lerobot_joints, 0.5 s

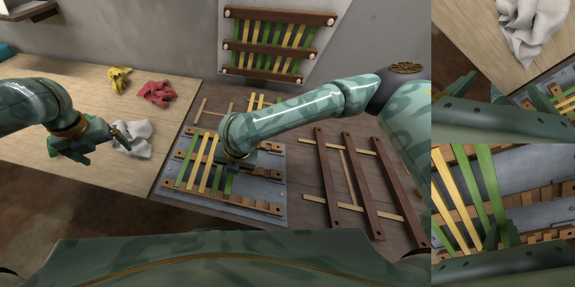R joints 94 23 -105 125 105 -95 149, 332 -61 73, 1 -1 -100, -27 -96 1, 19. L joints 66 74 -62 129 118 -114 113, 376 324 128, 0 0 -100, 39 -92 0, 110. Torso joints 297. Base. Camera 152 -2 518, 54 -2 -84, -3 -100 0
{"right_j1.pos": 94.0, "right_j2.pos": 23.3, "right_j3.pos": -105.0, "right_j4.pos": 125.5, "right_j5.pos": 105.0, "right_j6.pos": -95.4, "right_j7.pos": 148.6, "right_grip.pos": 17, "left_j1.pos": 66.5, "left_j2.pos": 73.7, "left_j3.pos": -62.0, "left_j4.pos": 128.7, "left_j5.pos": 118.3, "left_j6.pos": -113.5, "left_j7.pos": 113.0, "left_grip.pos": 100, "t1.pos": 296.6, "forward.pos": 0.0, "left.pos": 0.0, "turn_left.pos": 0.0}

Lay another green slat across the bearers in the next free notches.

{"right_j1.pos": 92.4, "right_j2.pos": 22.2, "right_j3.pos": -105.9, "right_j4.pos": 125.4, "right_j5.pos": 102.5, "right_j6.pos": -94.7, "right_j7.pos": 149.7, "right_grip.pos": 0, "left_j1.pos": 66.4, "left_j2.pos": 73.8, "left_j3.pos": -62.0, "left_j4.pos": 128.7, "left_j5.pos": 118.3, "left_j6.pos": -113.5, "left_j7.pos": 112.9, "left_grip.pos": 100, "t1.pos": 296.6, "forward.pos": 0.1, "left.pos": 0.0, "turn_left.pos": 0.0}
